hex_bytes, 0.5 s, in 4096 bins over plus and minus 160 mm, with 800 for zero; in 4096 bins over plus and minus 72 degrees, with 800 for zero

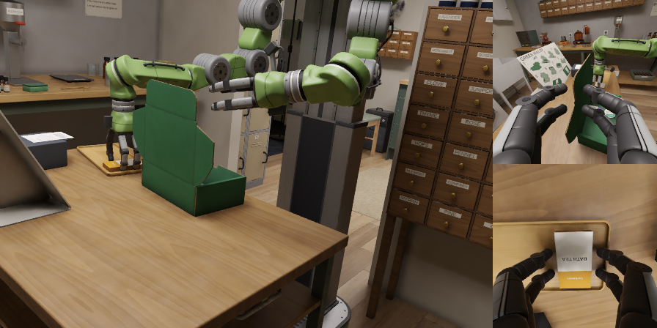R -317 395 1193, 0 100 0, 60 0 -80, 66, tips 19 -41 146, 18 41 146, -18 41 146, -18 -41 146. L -38 139 895, -87 27 41, 46 10 88, 24, tips 18 20 147, 18 -20 147, -18 -20 147, -18 20 147. Base. Camera 1277, 3 30 96, 100 -9 0

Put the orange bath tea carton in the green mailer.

8067FF8168008008008A57FA8417FA8007AE7FA8007AE7FA8008527FA800800800800800800D0E800800800800800800800800800800800800800800800
